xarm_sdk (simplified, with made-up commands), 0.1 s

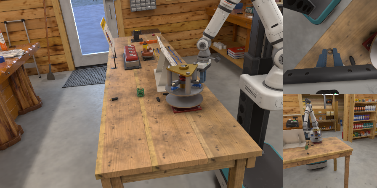R -137 -349 66, 0 0 -100, 77 -64 0, 16. Base. Camera 1104 -730 638, -89 0 -45, 5 99 -9
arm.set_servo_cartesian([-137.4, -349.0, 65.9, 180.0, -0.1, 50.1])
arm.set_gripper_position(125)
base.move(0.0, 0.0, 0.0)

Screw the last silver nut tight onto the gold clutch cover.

arm.set_servo_cartesian([-131.7, -365.5, 116.7, 180.0, -0.1, 60.1])
arm.set_gripper_position(2)
base.move(-0.2, 0.0, 0.0)
